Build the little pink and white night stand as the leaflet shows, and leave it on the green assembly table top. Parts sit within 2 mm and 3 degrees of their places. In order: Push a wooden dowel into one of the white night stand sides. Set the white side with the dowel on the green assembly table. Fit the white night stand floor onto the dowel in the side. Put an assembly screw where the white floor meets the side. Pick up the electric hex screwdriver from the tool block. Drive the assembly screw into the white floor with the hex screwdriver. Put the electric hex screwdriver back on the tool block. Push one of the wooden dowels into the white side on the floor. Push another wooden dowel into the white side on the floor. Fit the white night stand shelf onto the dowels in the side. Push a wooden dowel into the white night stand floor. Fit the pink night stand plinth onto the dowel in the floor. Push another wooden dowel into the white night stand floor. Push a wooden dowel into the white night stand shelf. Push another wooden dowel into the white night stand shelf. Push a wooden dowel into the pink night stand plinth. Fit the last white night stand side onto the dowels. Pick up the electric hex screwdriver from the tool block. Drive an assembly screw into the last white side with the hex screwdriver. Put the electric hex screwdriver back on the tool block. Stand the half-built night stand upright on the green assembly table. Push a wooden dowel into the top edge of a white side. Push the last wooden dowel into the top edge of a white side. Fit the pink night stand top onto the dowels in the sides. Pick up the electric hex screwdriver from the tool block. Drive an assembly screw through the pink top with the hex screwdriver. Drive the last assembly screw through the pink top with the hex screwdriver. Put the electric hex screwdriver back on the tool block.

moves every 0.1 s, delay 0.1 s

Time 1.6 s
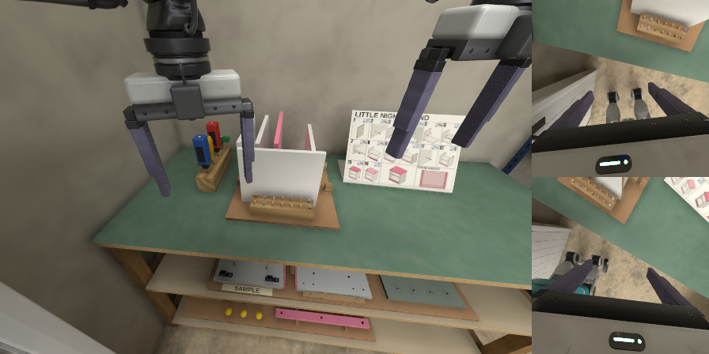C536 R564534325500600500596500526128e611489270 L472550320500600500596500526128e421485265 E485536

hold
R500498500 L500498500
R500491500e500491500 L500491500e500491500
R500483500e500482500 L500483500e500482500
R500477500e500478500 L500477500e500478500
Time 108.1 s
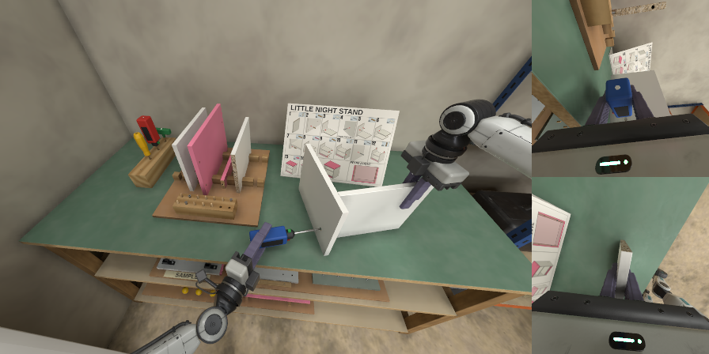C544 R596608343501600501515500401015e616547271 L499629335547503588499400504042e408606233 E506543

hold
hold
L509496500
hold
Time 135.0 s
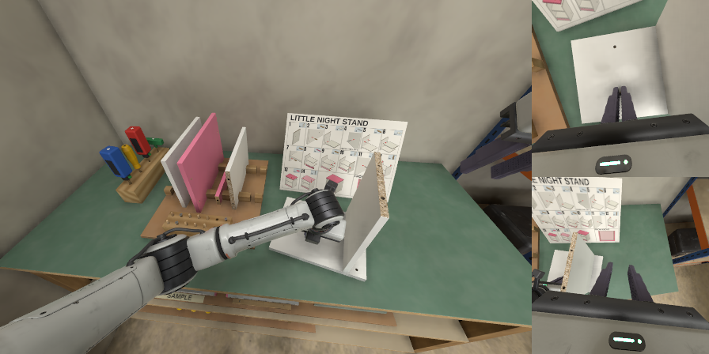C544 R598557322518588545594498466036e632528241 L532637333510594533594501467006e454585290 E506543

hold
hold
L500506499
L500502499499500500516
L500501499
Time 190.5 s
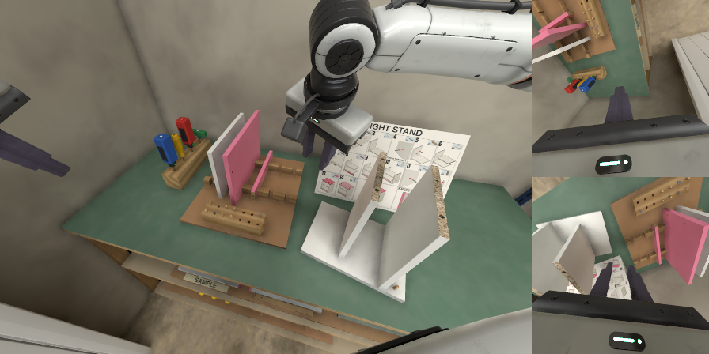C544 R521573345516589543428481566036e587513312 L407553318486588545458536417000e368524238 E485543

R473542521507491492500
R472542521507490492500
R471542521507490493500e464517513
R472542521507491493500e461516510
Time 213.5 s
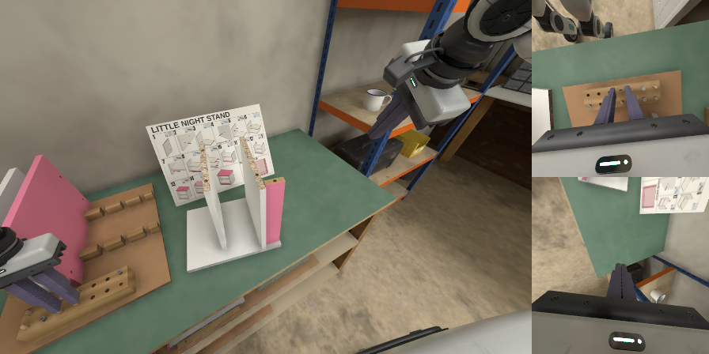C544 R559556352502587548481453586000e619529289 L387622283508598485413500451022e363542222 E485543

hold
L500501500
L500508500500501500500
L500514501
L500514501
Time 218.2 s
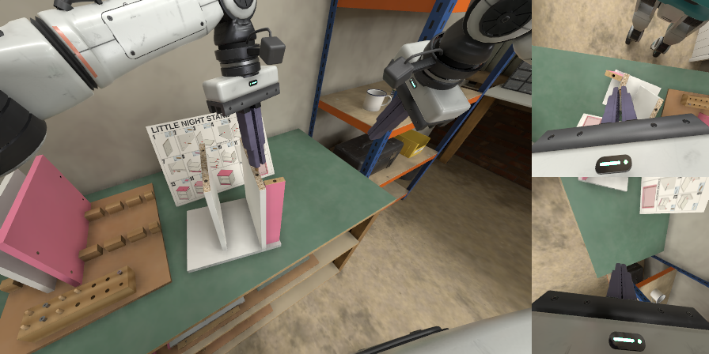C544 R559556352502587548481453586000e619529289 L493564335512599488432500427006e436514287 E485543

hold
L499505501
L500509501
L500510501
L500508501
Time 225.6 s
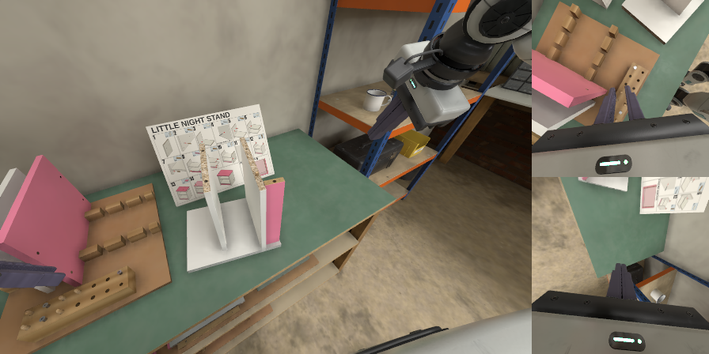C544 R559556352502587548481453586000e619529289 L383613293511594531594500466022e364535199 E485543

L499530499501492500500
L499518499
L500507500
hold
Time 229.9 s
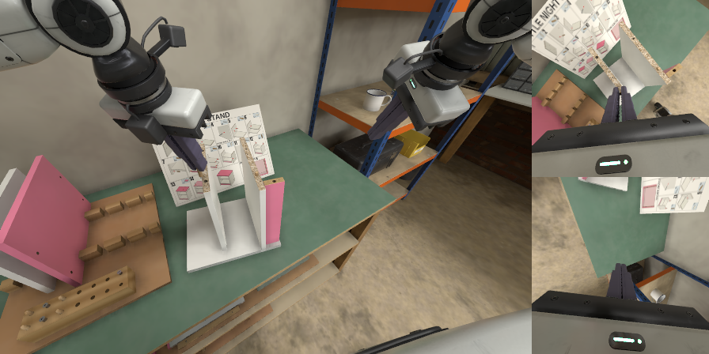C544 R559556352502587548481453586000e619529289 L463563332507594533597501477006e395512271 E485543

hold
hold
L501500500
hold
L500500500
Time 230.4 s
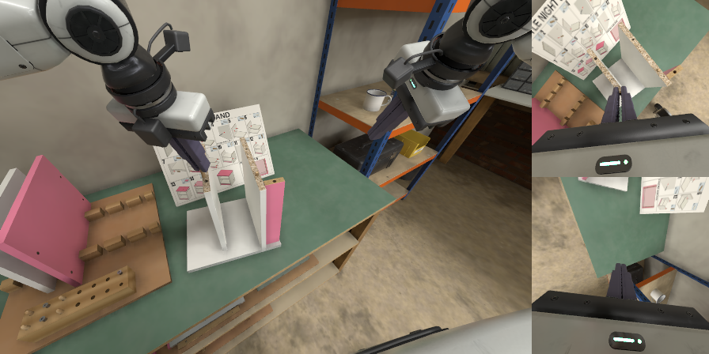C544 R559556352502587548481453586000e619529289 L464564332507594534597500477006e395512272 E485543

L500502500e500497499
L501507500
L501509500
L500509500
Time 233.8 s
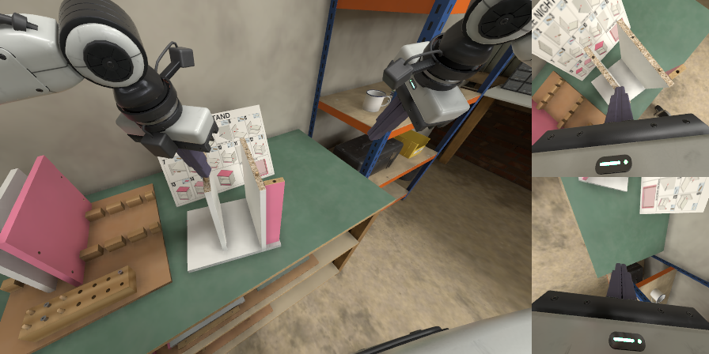C543 R559556352502587549481453586000e619529290 L464569333508593536597500477000e394515272 E485543

L499533500
L498537500
L498535500
L499503504499500500510
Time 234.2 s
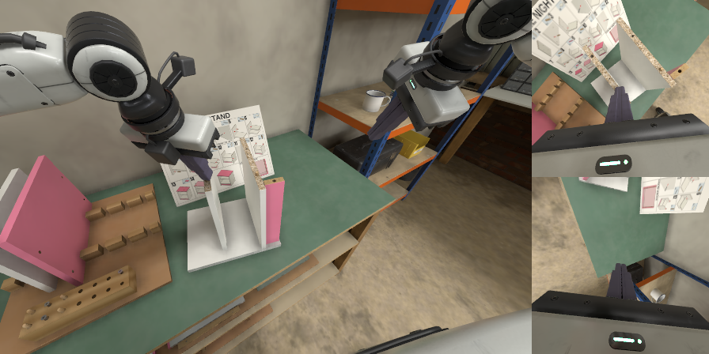C543 R559556352502587549481452586000e619529291 L464571334508592538597501477000e393516273 E485543

L499503504499500500505
hold
L500504500
hold
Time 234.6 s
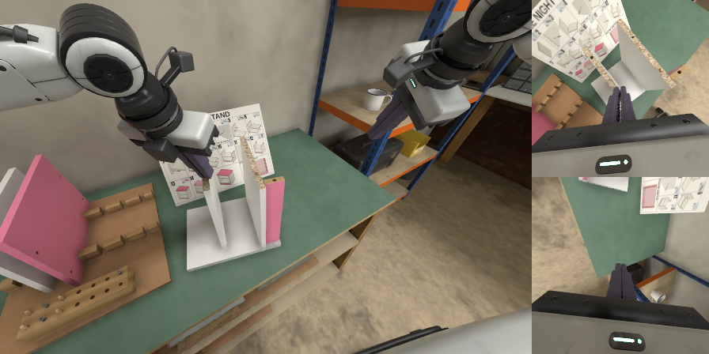C543 R559556352502587549481453586000e619529290 L464570334508592538597501478004e393515272 E485543

hold
L500502500500500500522
L493496496
L483492490499499500500
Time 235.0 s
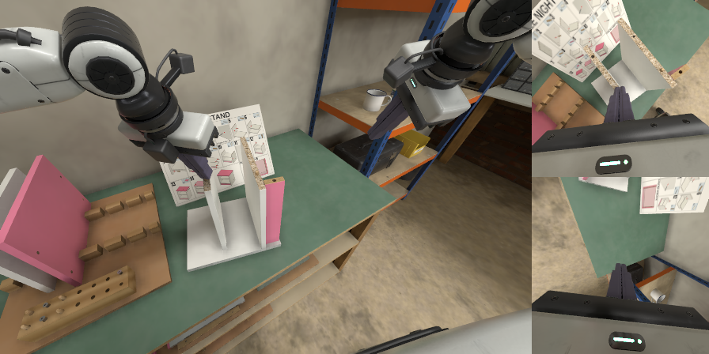C544 R559556352502587548481453586000e619529289 L464570333508592538597501478000e392515271 E485543

L471501483498498500500
L464515478497497500500
L460524476496497500500e470512471
L460525476496497500500e471512468
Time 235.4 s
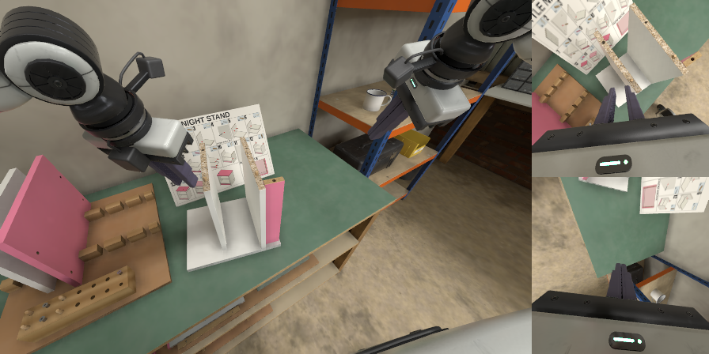C544 R559556352502587548481453586000e619529289 L450573325507593535598500481022e381518260 E485543

L460525476496497500500e474513467
L460525476496497501500
R500501500 L460525476497498501500
L461525477497498501500
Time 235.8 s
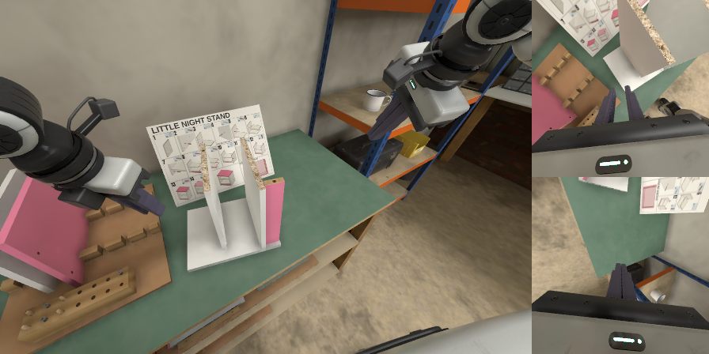C544 R559557352502587548481453586000e619529289 L433584315505595530599499485022e370525244 E485543

L461525476496497500500
L461525476496497500500
L461526477497497501500
L461526477497497501500
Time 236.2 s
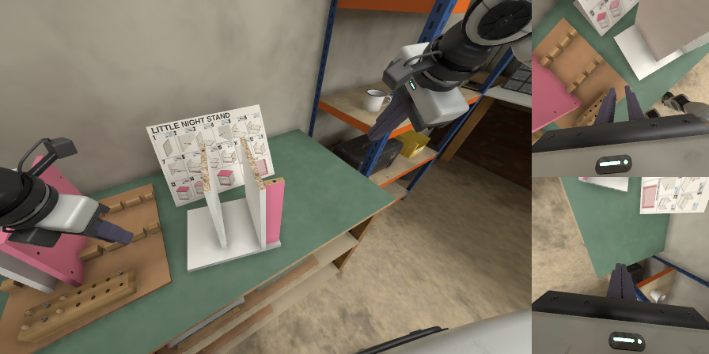C544 R559557352502587548481453586000e619529289 L415595304504597526599499489022e364531227 E485543

L461526477497497501500
L461526476497497501500
L461526477497497501500
L461527477496497500500
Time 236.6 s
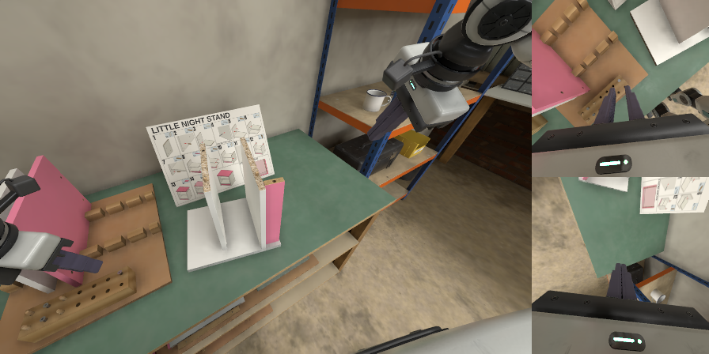C544 R559557352502587548481453586000e619529289 L396608293502598521600499494022e363535211 E485543

L462527477496497500500
L464526478497497501500
L475524484
L486521491499499501500
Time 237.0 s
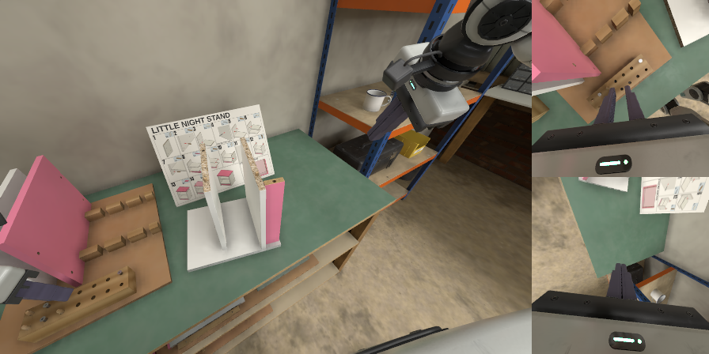C544 R559557352502587548481453586000e619529289 L382620284501599517600499498022e363536201 E485543

L494513497
L498506499
hold
hold
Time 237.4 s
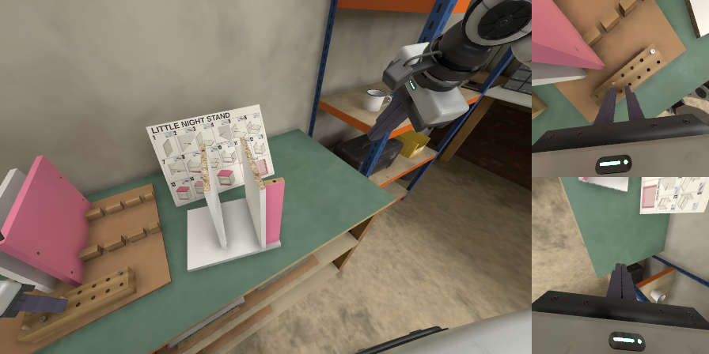C544 R559557352502587548481453586000e619529289 L380624282501599516600500498022e363536201 E485543

hold
Re498505502 L500506500e500507499
L500512499
L500512499501499500500
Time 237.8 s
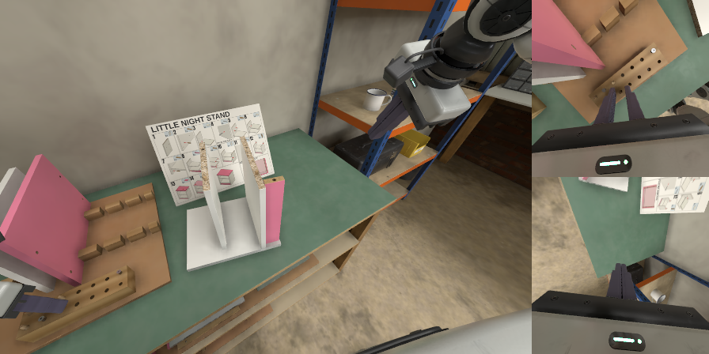C544 R559555352502588548480453586000e619529290 L380624282501599516600500498022e363536201 E485543

L500508500
L500505499500500500500
hold
hold
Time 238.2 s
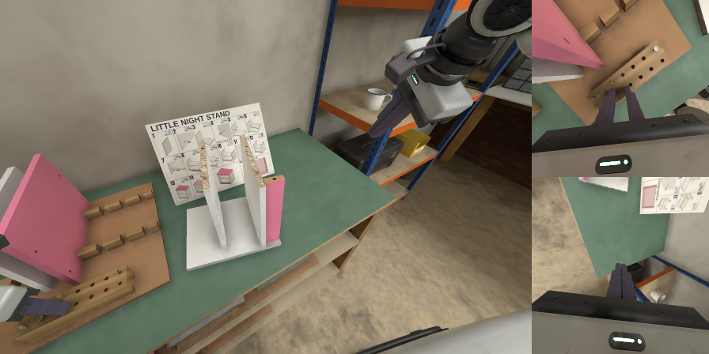C544 R559555352502587548481453586000e619529290 L380627282500599517600500499022e363537201 E485543

L500500500500500500478
hold
hold
hold
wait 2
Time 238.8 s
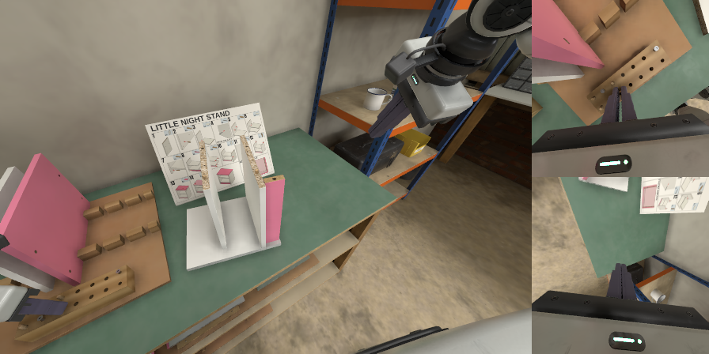C544 R559555352502587548481453586000e619529290 L380627282500598517600500499006e363537201 E485543

L500498500
L500486500
L502473503
L513469513
L524470524
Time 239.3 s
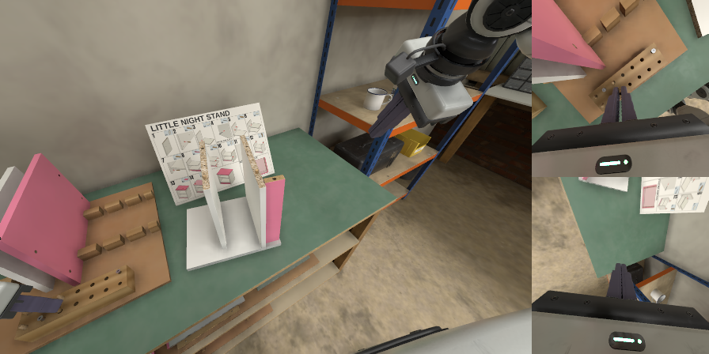C544 R559555352502587548481453586000e619529290 L381619283500598518600500499006e363536202 E485543

L530472532
L532474535
L534474535500499500500
Re500500500 L534474535e505492547
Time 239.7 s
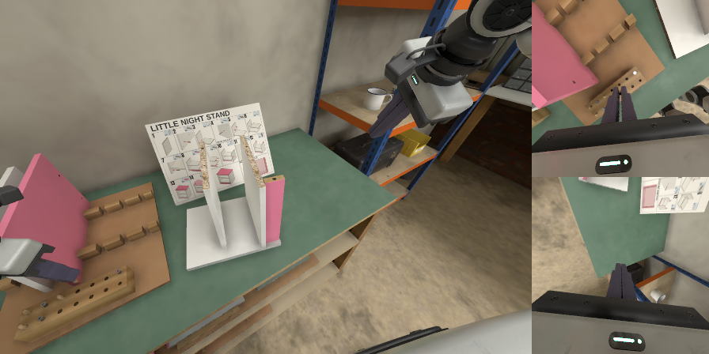C544 R559555352502587548481453586000e619529290 L394607297500599517600500499006e363535220 E485543

L533474535e509488547
L533474535
L534474534500499499500
L534473535
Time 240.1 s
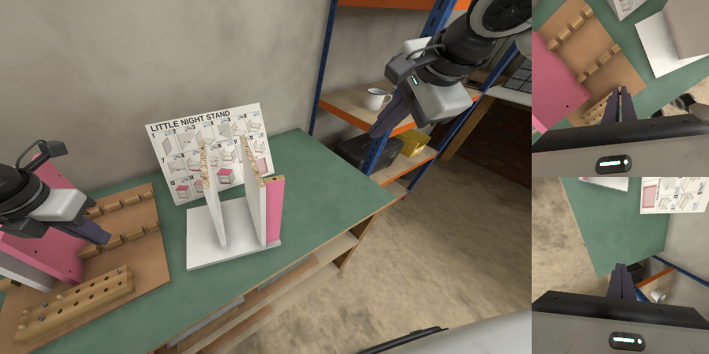C544 R559555352502587548481453586000e619529290 L409595313500599517600500500006e368530241 E485543

L533473535
L533474535501500500500
L533474535
L533474535501499500500
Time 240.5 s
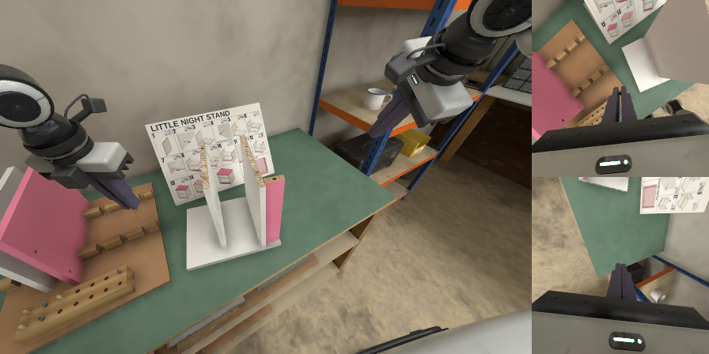C544 R559555352502587548481453586000e619529290 L424583328500599517600500501006e379525260 E485543

L533474535e535484535
L533474535e538482532
L533474535e541483529
L533474535
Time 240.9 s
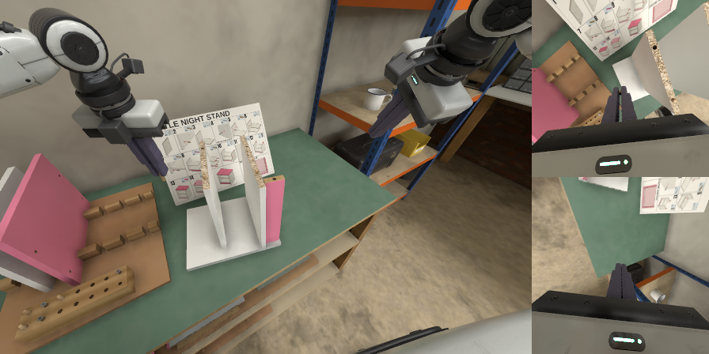C544 R559555352502587548481453586000e619529290 L438572343500599517600500501006e397518275 E485543

L533474535501499500500
L532477534
L524489526
L514503516
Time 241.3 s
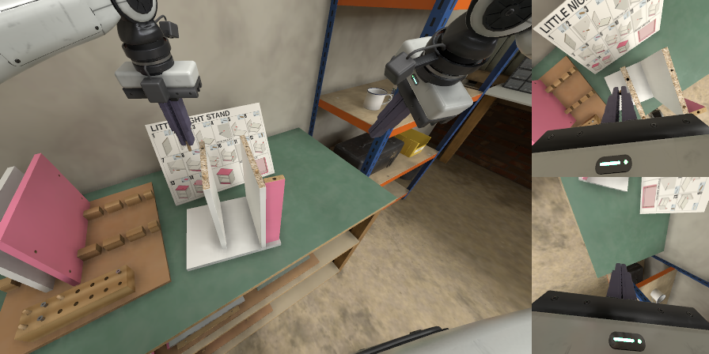C544 R559555352502587548481453586000e619529290 L453561359500599516600500502006e418513284 E485543

L505507508
L501504504
hold
hold
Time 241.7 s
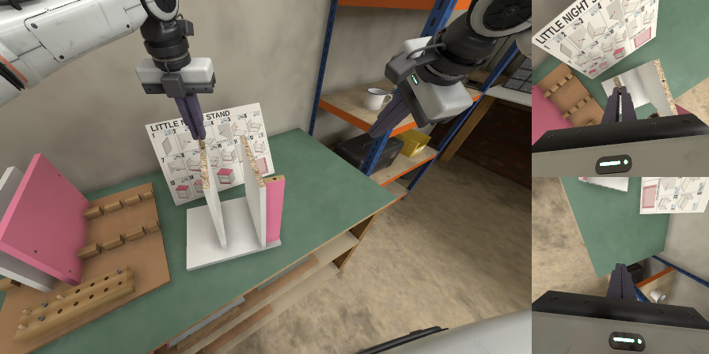C544 R559555352502587548481453586000e619529290 L455563361500598517600500502006e421515285 E485543

hold
hold
L500504501
L500508501500500501500
L499509501
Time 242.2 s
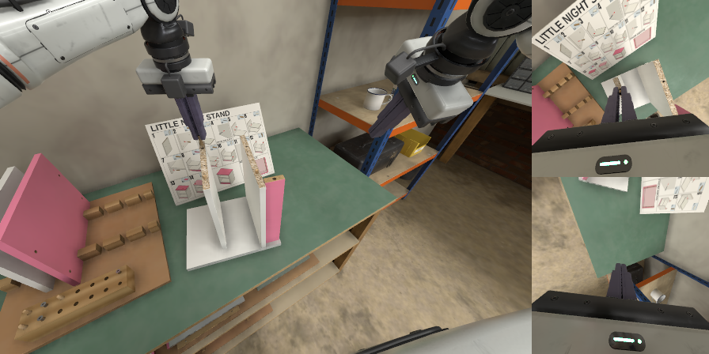C544 R559555352502587548481453586000e619529290 L455565361500598517600500502006e421515285 E485543

L500507501
L500508500
L500510500
L501512500
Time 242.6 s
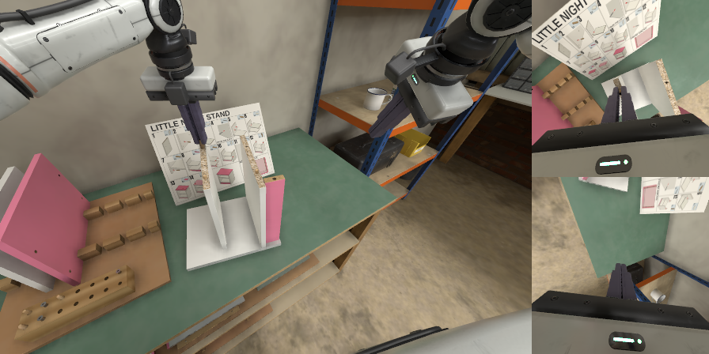C544 R559555352502587548481453586000e619529290 L455567362499598518600501502006e420517286 E485543

L501514500
L500513500
L500512500
hold
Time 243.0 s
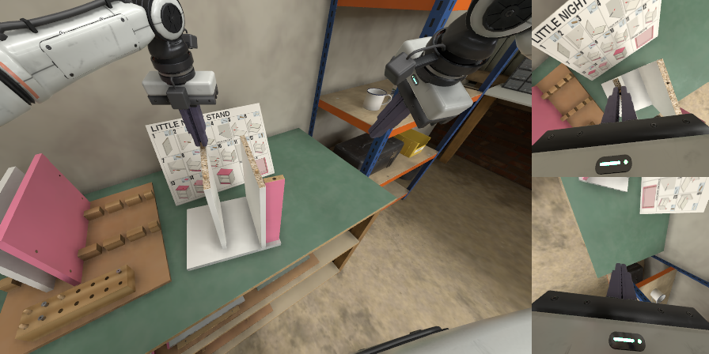C543 R559555352502587549481453586000e619529290 L455569362499598519600501502006e419518286 E485543

hold
L500506500
L500502500498500500510
L501501500
hold
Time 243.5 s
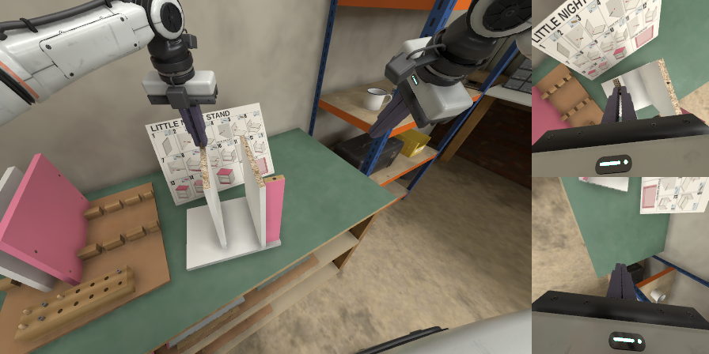C544 R559555352502587548481453586000e619529290 L455569362499598517600501503007e420517286 E485543

L500500500
L499498500
L500492500e501492498
L500486500
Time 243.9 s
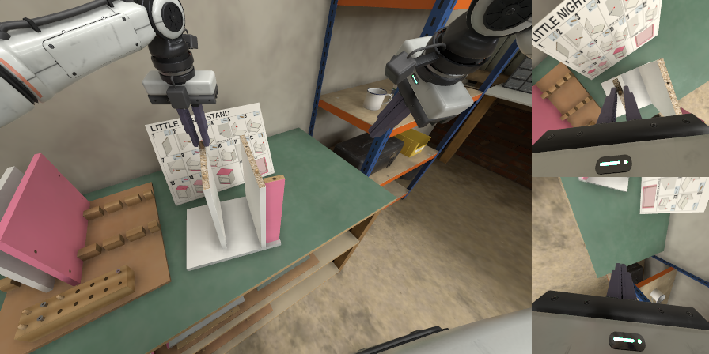C544 R559555352502587548481453586000e619529290 L455568362499599517600501503016e421516285 E485543

L500489500
hold
hold
L500500500501500500484
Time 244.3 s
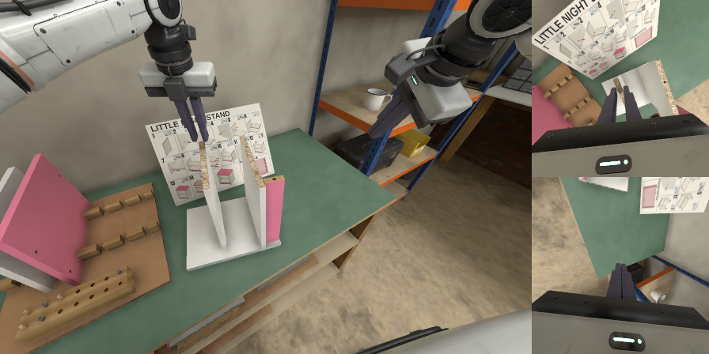C544 R559555352502587548481453586000e619529290 L455565362499599517600501502016e421515285 E485543

hold
hold
hold
hold
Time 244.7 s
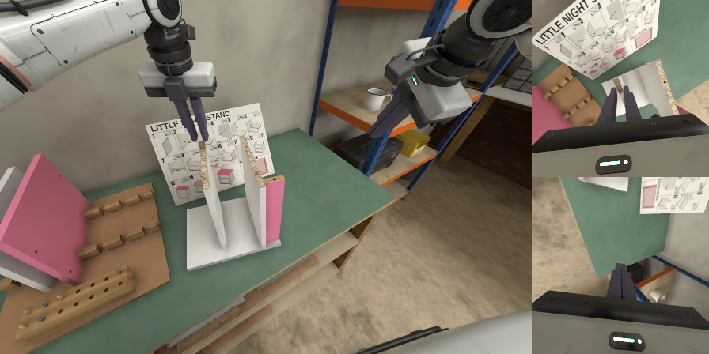C544 R559555352502587548481453586000e619529290 L455565362499598518600501502012e421515285 E485543

hold
L500501500
L500506500
L500512500
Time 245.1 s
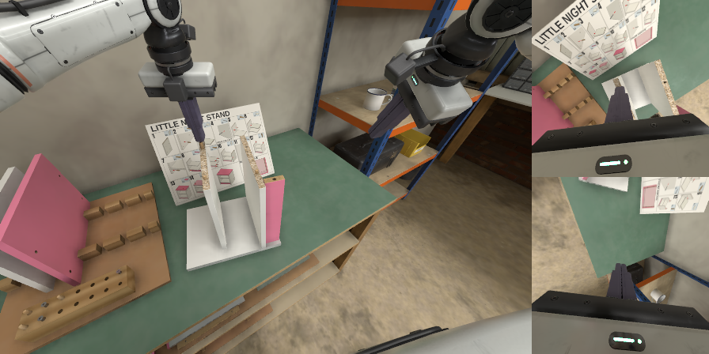C544 R559555352502587548481453586000e619529290 L455565362499598518600501502000e420515285 E485543

L500514500
L500518500
L499525500
L499529500
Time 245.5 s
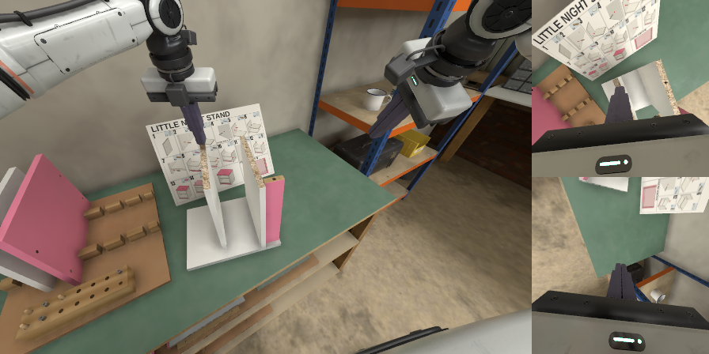C543 R559555352502587549481453586000e619529290 L455568362499598520600501502000e419517286 E485543

L499532500
L499535500
L499534499496500500500
hold
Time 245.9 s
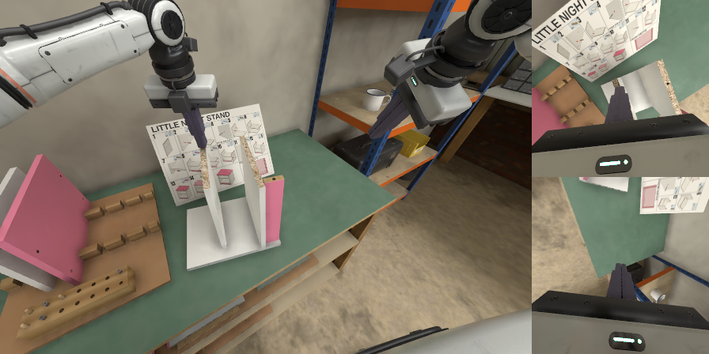C543 R559555352502587549481452586000e619529291 L455570363499598521600500503000e418518286 E485543

hold
L499513499
L498497498496500500522
L489493489e487493495
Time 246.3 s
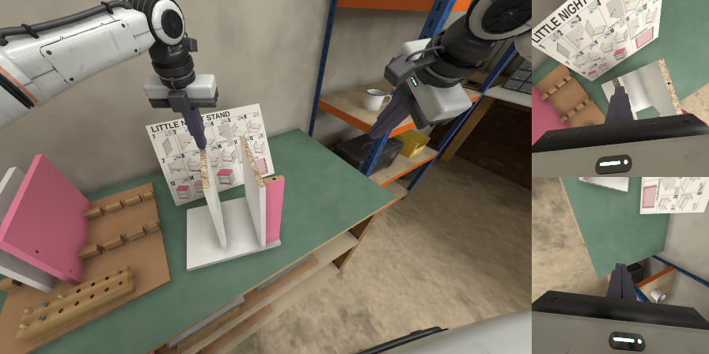C544 R559556352502588548481453586000e619529289 L454569361499598518600501503000e419518285 E485543

L477494479499498499500e467494487
L468507471500497499500
L466520469499497500500
L465525468499497500500
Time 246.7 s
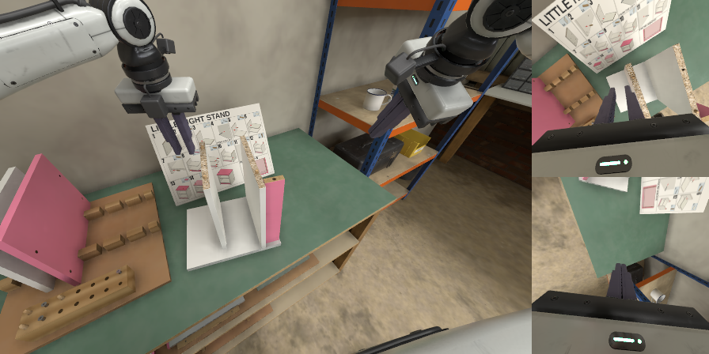C544 R559555352502587548481453586000e619529290 L443572350499598518600500506022e401519278 E485543

L465525467499497500500
L464525466499497500500e461512470
L464525467499498500500e464510467
L464525468499498500500
